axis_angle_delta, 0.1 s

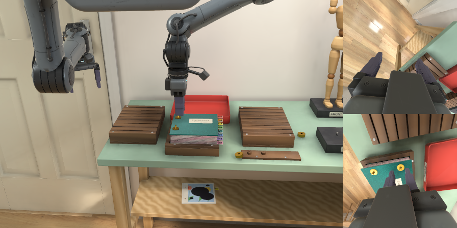R 299 -45 106, 1 0 -100, 100 1 1, 30. L 410 334 147, 0 0 -100, 50 -87 0, 94. Base. Camera -773 -166 599, 90 13 -43, 12 -99 -4

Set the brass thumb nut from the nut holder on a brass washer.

right position: -2.1 -3.2 1.3; rotation: -0.12 0.01 0.99 2.4; gripper: 4.0
left position: 0.0 -0.1 0.0
